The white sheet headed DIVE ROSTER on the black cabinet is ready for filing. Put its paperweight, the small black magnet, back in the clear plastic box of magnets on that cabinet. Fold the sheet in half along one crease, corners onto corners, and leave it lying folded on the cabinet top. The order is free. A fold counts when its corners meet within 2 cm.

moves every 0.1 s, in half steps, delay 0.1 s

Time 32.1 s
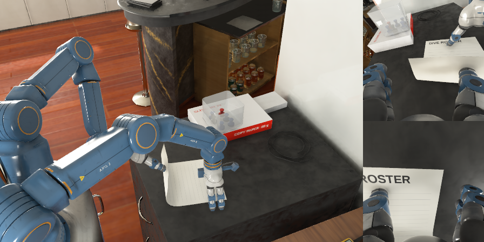C539 R516747469501600494513494401115t500428616i515571617m484570617e463651434 L467729499581549531527514405115t500572615i515429617m485430617e404645531

L529498503495500511500
L538498504493500514500
L543498505491500516500
L544498506492500519500
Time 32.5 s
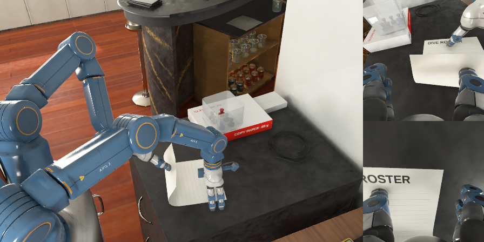C539 R516747469501600494513494401115t500428615i515571617m484570617e463651434 L473729500577557529526513404115t500572615i515429617m485430617e408639529

L543502505491500520500
R503498499 L543506505489500519500
R509484501 L540508506490500518500
R519464508503500499500 L540510506491500516500
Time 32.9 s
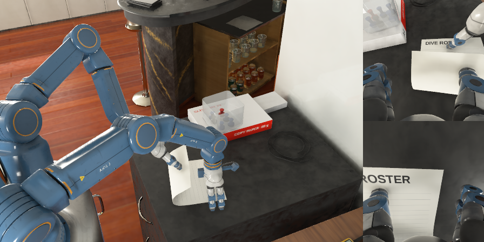C539 R516747469501600494513494401115t500428616i515571617m484570617e463651434 L483730501568569524525509404115t500572615i515429617m485430617e414631525

R531442526512500501500 L538512504494500513500
R540428540518500502500 L535514505495500511500
R543428544519498504500 L534516504497500508500
R539440539518500502500 L532514503499500504500
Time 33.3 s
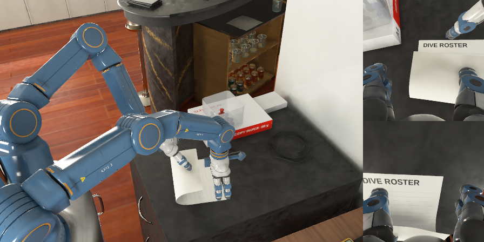C539 R523736475500600502513502401115t500428616i515571617m484570617e466649431 L491732502560577520524507403115t500572615i515429617m485430617e421629520

R523466523511500502500 L527512504
R504488508504500501500 L520508502
L511504502
hold
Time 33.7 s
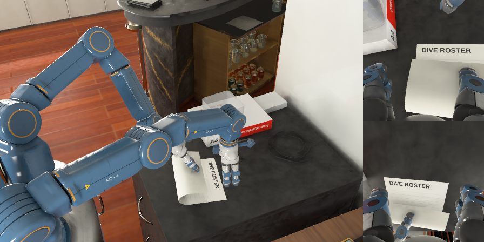C539 R528728480499599510514510401115t500428616i515571617m484570617e470655427 L498735503559579520524507403115t500572615i515429617m485430617e426631517

hold
hold
hold
hold
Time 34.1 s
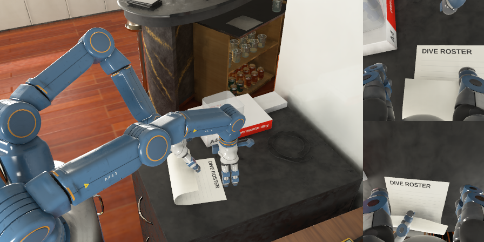C539 R528728480499599510514511402115t500428616i515571617m484570617e470654427 L498736503559578520524507403115t500572615i515429617m485430617e426631517

hold
hold
hold
hold
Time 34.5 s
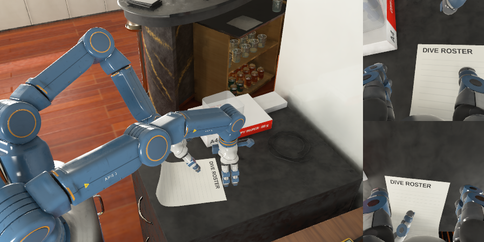C539 R528728480499599510514511402115t500428616i515571617m484570617e470654427 L498736503559578520524507403115t500572615i515429617m485430617e426631517

hold
hold
hold
L486500495502498497500
L465502491503498492500
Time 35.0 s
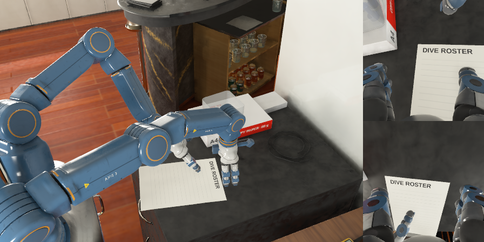C539 R528728480499599510514511402115t500428616i515571617m484570617e470654427 L498736503559578520524507403115t500572615i515429617m485430617e426631517

L439506482506498487500
R497500501 L420506479511498481500
R490508500498500499500 L408506475511496476500
R481518504496500499500 L403506472510496475500
